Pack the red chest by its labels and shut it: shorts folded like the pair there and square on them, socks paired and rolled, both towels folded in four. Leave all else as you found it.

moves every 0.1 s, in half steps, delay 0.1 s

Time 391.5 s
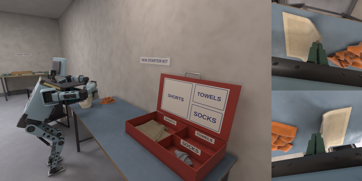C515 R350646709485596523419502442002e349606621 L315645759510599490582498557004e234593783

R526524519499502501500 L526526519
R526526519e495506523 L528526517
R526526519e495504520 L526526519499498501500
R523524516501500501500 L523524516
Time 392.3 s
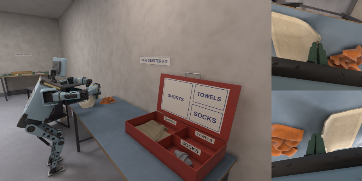C515 R358654715484596523418500442002e348610629 L323654765508599488581500558004e242599779

L500500500
hold
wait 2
R512502511 L510504509
R522506520 L522506520
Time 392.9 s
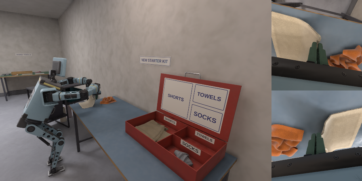C515 R358654715484596523418500442002e348610629 L323654765508599489581500558004e242599779

R525508523 L526508524
R522506520 L522508520
R500502506503500494500 L502502504504500496500
R478496488507500490500 L480494487509500490500
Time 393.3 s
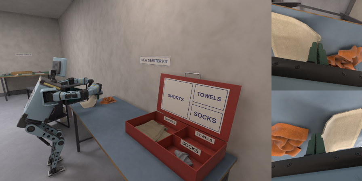C515 R363655719484596523418500442002e346610635 L328655769508599488581500558004e246601776

R469492477509500487500 L468490479509500487500e452478532
R468492476508500488500 L467492477508500488500
R467494477508500488500 L467492477508500488500
R468496479508498488500e507494454 L468496479508500488500
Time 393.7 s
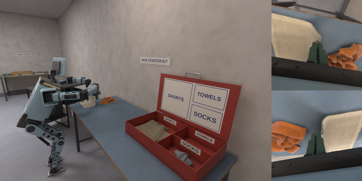C515 R358654716493596528419511443002e349610625 L322654765517599495581489558004e237597782

R468502479508492488500e505494459 L468500479508502488500
R468508479507488487500 L468508479508502488500
R468514479505486486500 L468512479508500488500
R469512480506486484500 L469510480507500487500
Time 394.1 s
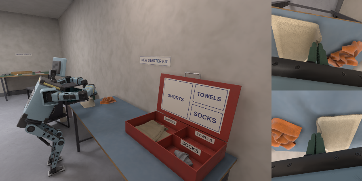C515 R350654711501594534423522440002e350610616 L315654761526597502580478556004e229596786

R469514477506486484500 L468512479508500488500
R469514477507486487500 L468514479508500488500
R472518480504486487500 L471518481508500488500
R475522483505486486500 L474522484508500488500e483504506
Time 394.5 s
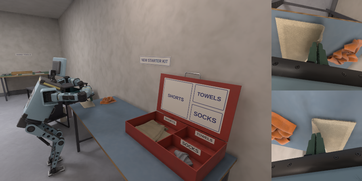C515 R344657706508592539433534434001e350611609 L309657756535593508577467554004e222597789

R477524484505486486500 L477524484508500488500e487504505
R475524483504486484500 L475524483508500488500
R474526481504486484500 L475526483508500488500
R477522484504486487500 L477522484508500488500
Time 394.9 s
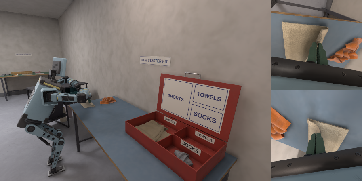C515 R338662702514589543445544429001e350614605 L303662752543589514574456552004e219598791

R487514491501492493500 L484514491504500493500
hold
L500502500
R500500500500500500500
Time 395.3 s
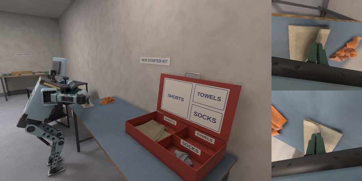C515 R335665700517587546453548426001e350616603 L300665750548586517571450550004e217601791

hold
R499500499 L500500500503500500500
R491502495500498497500 L493502496
R483504489500494494500 L486502492503498500500
